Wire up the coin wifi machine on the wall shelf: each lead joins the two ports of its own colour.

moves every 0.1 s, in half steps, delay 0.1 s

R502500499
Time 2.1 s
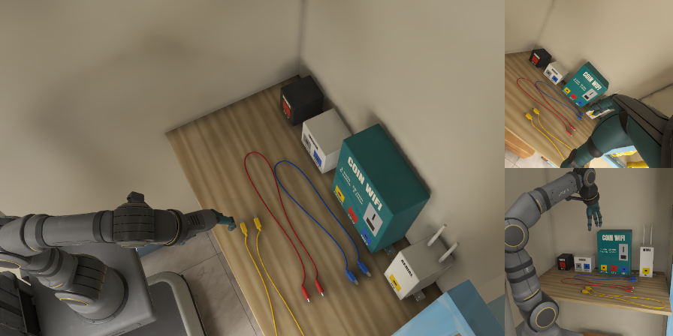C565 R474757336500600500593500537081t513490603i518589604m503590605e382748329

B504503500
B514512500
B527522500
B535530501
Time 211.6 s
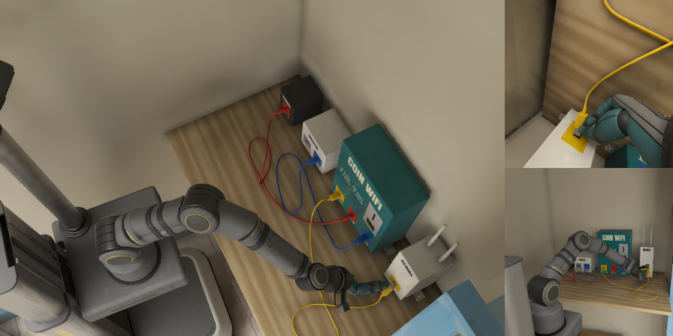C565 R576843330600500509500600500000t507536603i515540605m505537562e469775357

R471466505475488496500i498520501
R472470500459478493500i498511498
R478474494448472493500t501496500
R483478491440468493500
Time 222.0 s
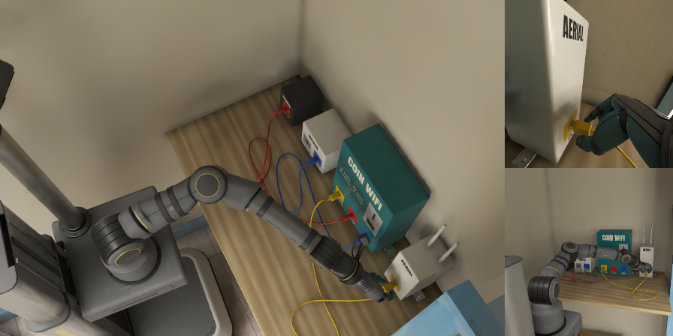C565 R578843329556579523542497409016t511520604i513561605m506537557e471792378

R491502492527504482500m499499504
R488504491539506475500m499499503
R488506491548508470500m500500502
R488508491551510468500
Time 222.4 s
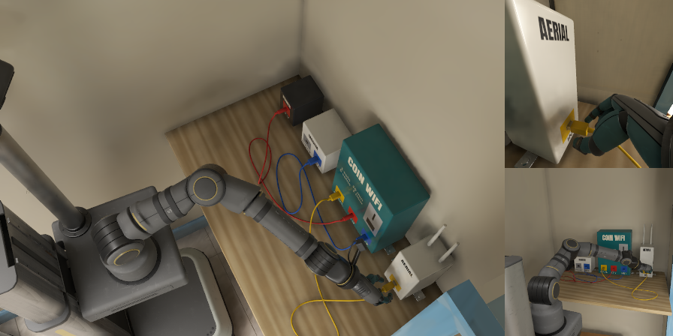C565 R577843328563571531541504409017t512519605i513560605m505536561e470787375

R488508491553510467500
R490508490552510466500
R490506490554508465500
R491506492552508466500
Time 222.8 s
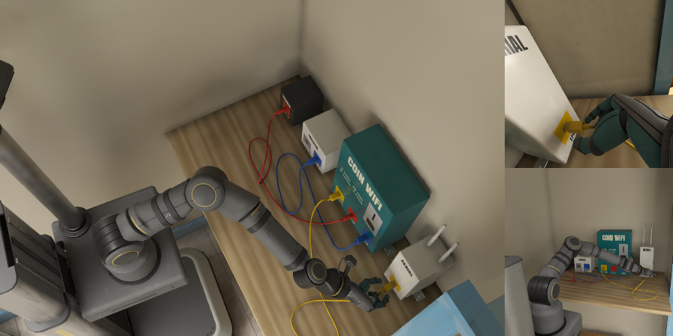C565 R575844327576545546538525411017t512519605i513560605m506537562e471786372

R491504492545508470500
R492504493534506476500
R494504494523504484500
R496502498515502489500
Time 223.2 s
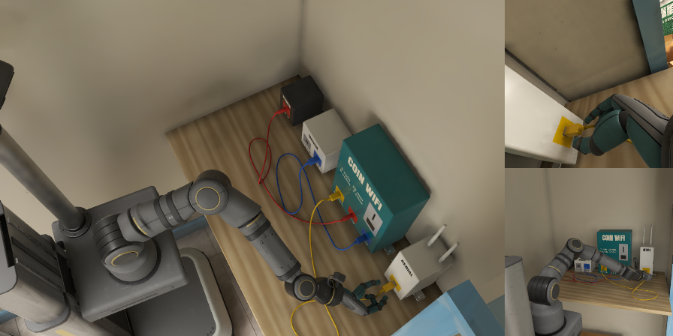C565 R574844327583523551540539417017t512519605i513560605m506537562e472788371

hold
hold
hold
hold
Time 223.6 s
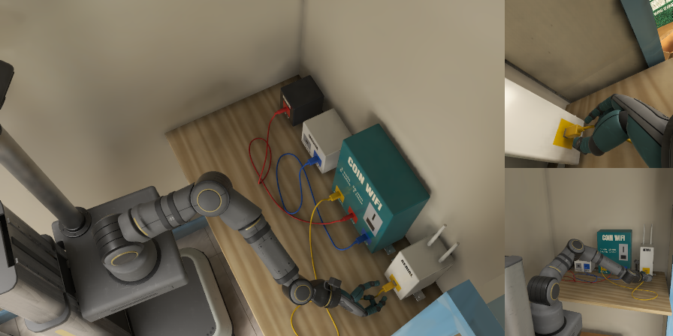C565 R573844326585516551541542419017t512519605i513560605m506537562e473789371

hold
R500500500501500502500t500507500i500495500
R503500501t500512500i500489500
Rt501506499i501495499
Rt502518494i503483494m500500498
R500500500t500503500i500496500m500500501
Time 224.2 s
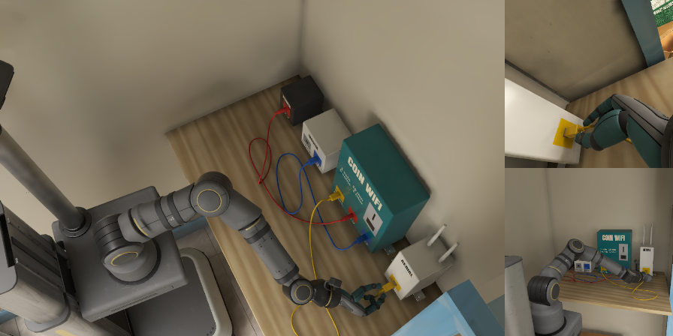C565 R574844326584516551541543419004t513528604i513552605m506537562e473788370

Rt501509497i501491498m500500499
Rt502521490i503480490m500500498
Rt505534480i507469479
Rm500500497
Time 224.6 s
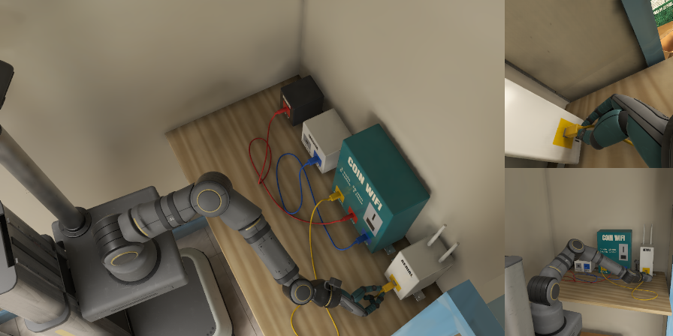C565 R574844326584516551541543419000t512534603i515545603m506537560e473788370

Rt505523487i504479487m500500497
Rt504516492i503485492
Rt504510496i502490496m500500497
Ri502491497
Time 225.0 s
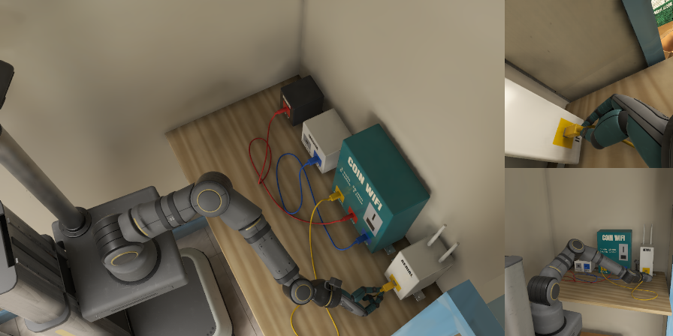C565 R574844326584516551541543419000t511536602i514543603m506537557e473788370

Rt503510497i501491497m500500498
Rt503509497i500492497m500500498
Rt503508498i500494498m500500498
Rt503506498i501495498
Rt503504499i500498499m500500501
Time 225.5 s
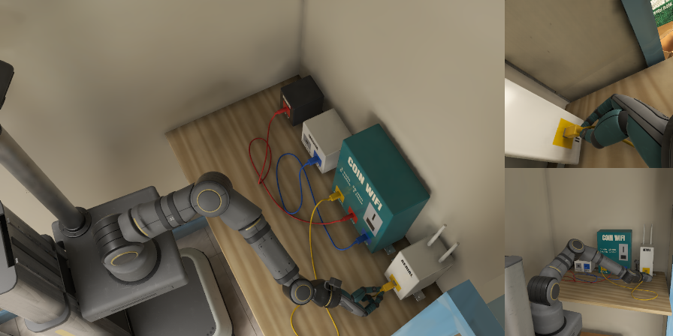C565 R574844326584516551541543419000t510535603i514543604m506537554e473788370

Rt503498501i500503501m500500504
Rt503494502i499506502m500499507
Rt503493502i499507502
Ri499506501m499501503
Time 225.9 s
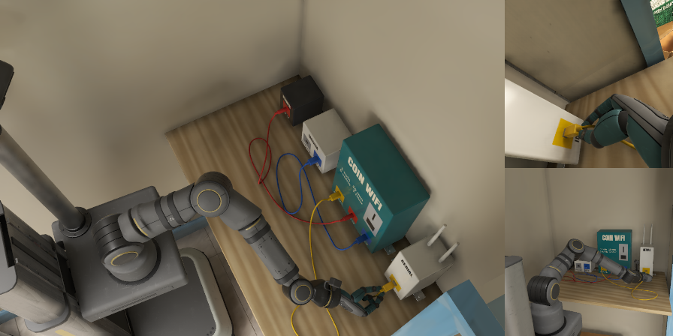C565 R573844326584516551541543419000t512530605i514548605m506536560e473788370

Rt501497500m500500502
Rt500499500i500501500m500500502
Ri500499500
R502500499t500504499
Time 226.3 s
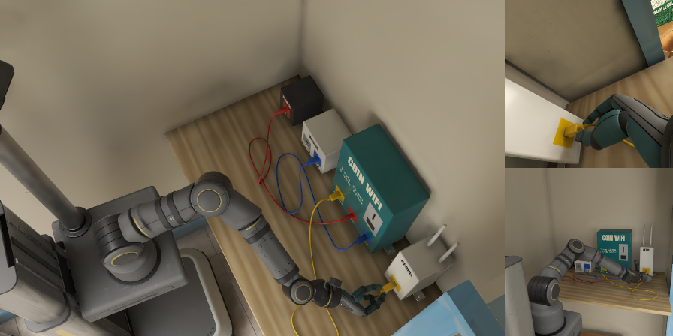C565 R574844326584516551541543419004t513528605i513551605m506536562e473788370

R504498500500502500500t500507498i500495498m500500498
Rt500503499i500498499m499500500
Rt500499500i500500501m500500501
hold
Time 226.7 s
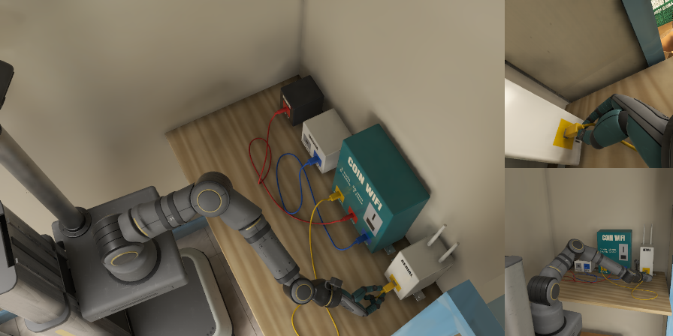C565 R574844326585516550540543419000t513531604i513549605m505536562e473789370

Rt500501500i500499500m500501500
Rt500504500i500497499m500500498
Rm500500497
hold
R503500501m500500498
hold
Rt500501500
Ri500499500
Rm500500501
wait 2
R503500505m500500501
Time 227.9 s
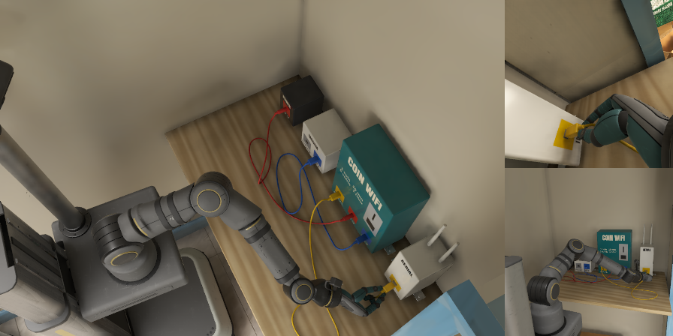C565 R574844326585516550540543419000t512532605i513548605m505537560e473788370

hold
R505498509
R506498510
R508500514
R512500516
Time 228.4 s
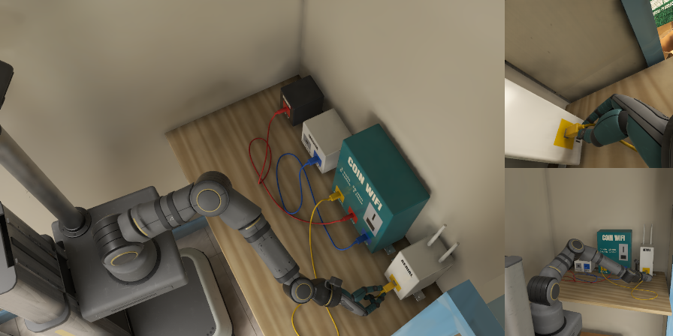C565 R574844327585516550540543419000t512533604i513548606m505537560e473788371

R513500518
R515500519
R516498521
R517498522
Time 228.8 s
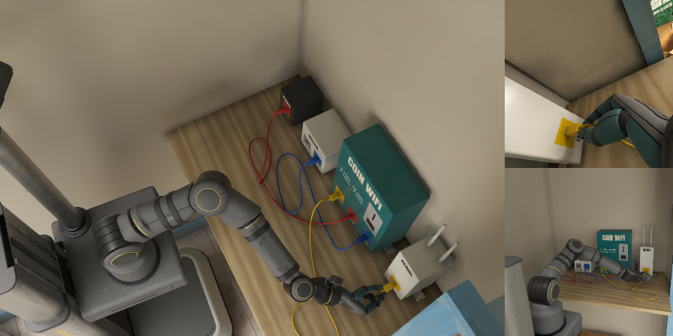C565 R574844327585516550539543418000t512533604i513549606m505537560e472788371

R516498521
hold
hold
R516498521
R517496522
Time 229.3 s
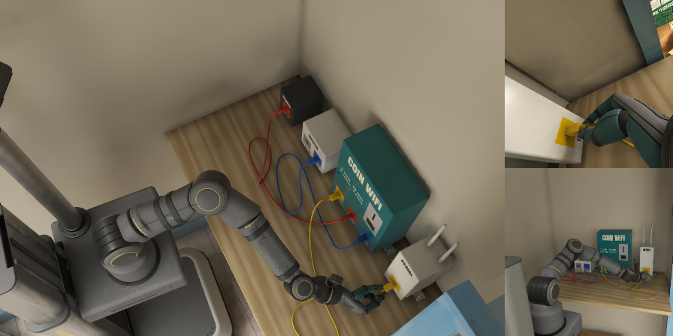C565 R574844327586517549539543418000t512534604i513550606m505537560e472788371

R518496524
R520496528
R521496529
R523496533
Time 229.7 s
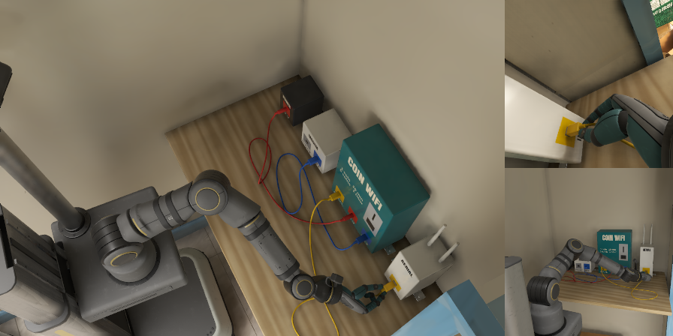C565 R574844328586517549538543418000t512534604i513550606m505537560e472788372

R523496533
R520496528t501500500
R521496529i501496499
Re501510506
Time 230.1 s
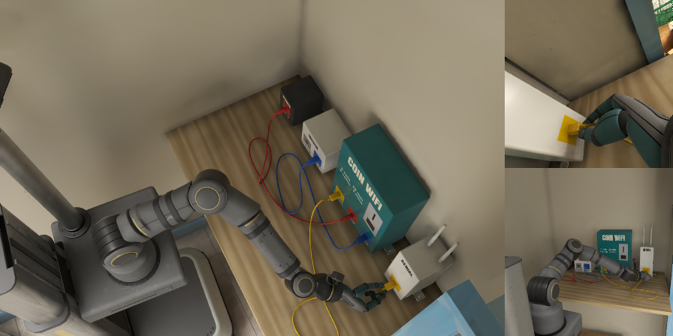C565 R575844329586517548538543418000t512534604i513551606m505537560e472788372

hold
hold
hold
hold
R510498510t500497501i500498500
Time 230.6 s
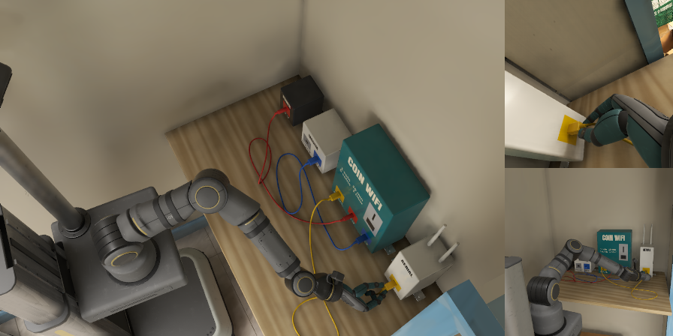C565 R575844329586517548537543418000t512534604i513551606m505537560e472789373

R500500496t500484502i499510501m500500501
R497500490t501471501i500523500
R496500489t501470499i500527499m500500502
R490498487i500523498
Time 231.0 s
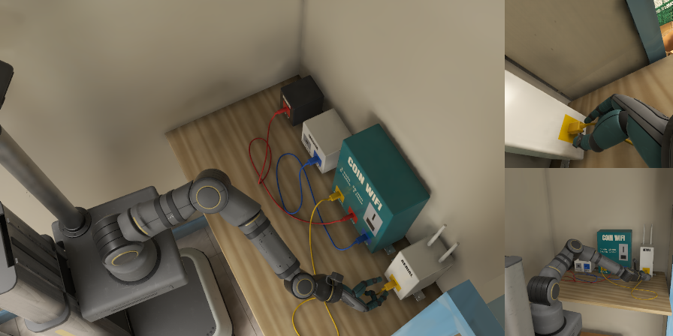C565 R575844329585516550540543419031t513510606i512571606m505537562e472789372

R481492488i500509499
R468480484
R456464479
R439442475501496506500
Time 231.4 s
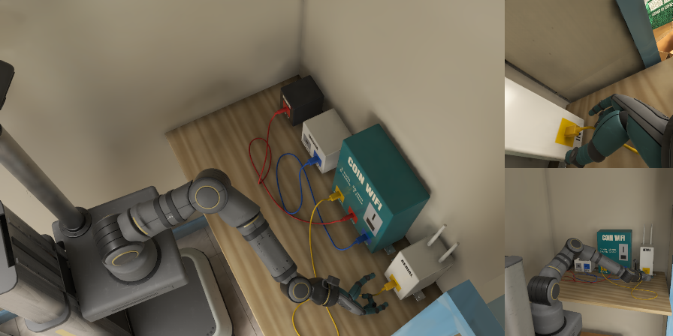C565 R570841326585516550540543419046t513500604i512580605m505537562e471786372

R427422473505494513500
R420410477507490521500e439396477
R416406481510488526500e429394472
R413406490511486531500e420400472
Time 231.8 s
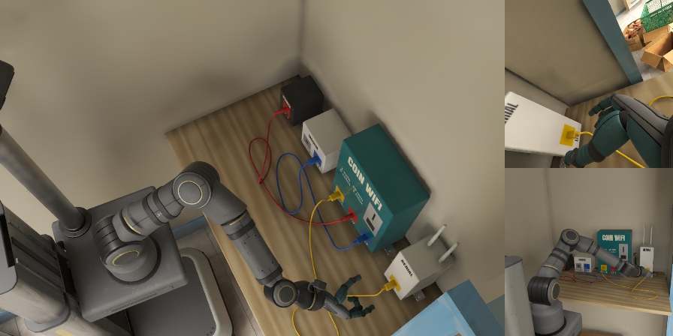C565 R560830323582520554540547421046t513500604i512580605m505537562e466775370

R413408497511486531500e414408475
R420420502510488529500e417426480
R430434506508490523500e428444486
R447452508507494517500
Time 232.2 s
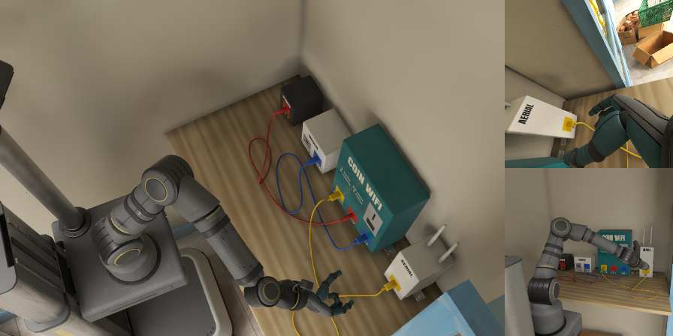C565 R547817322574529560537557427046t513500604i512580605m505537562e453760367

R463466507504496511500
R478478506
R488488502
R494494501
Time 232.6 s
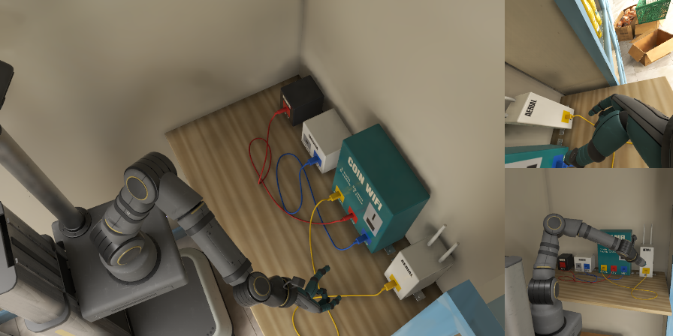C565 R540811323571532563535561429046t513500604i512580605m505537562e445755366

hold
hold
hold
hold
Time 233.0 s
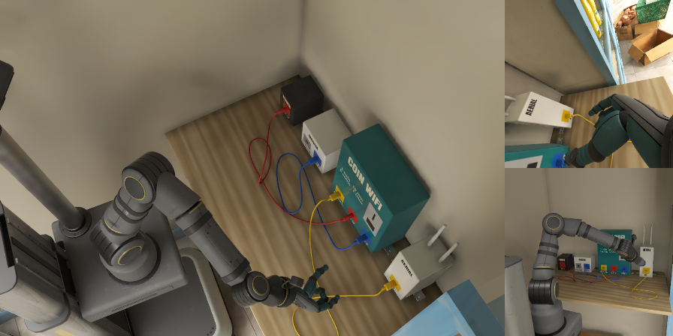C565 R540811324571532563535562429046t513500604i512580605m505537562e444754365

hold
hold
hold
hold
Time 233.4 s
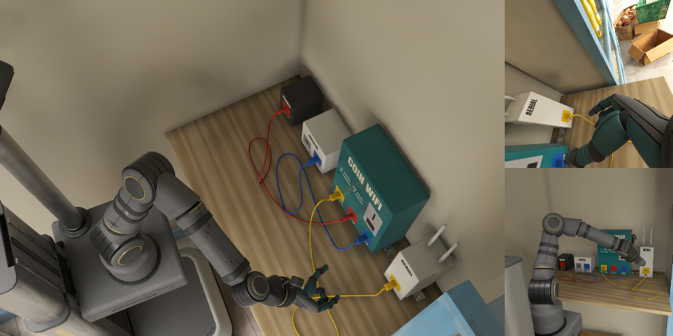C565 R540811324571532563535562429046t513500604i512580605m505537562e444754365

hold
hold
hold
hold
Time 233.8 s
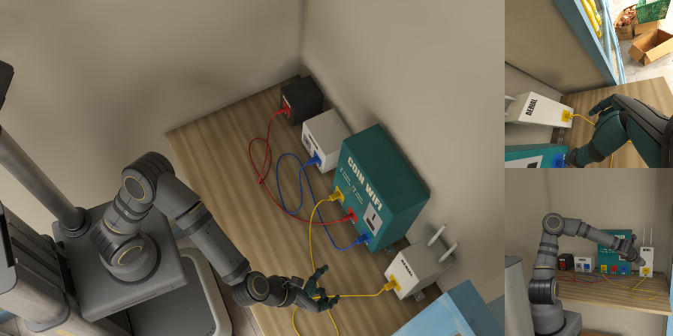C565 R540811324571532563535562429046t513500604i512580605m505537562e444754365

done
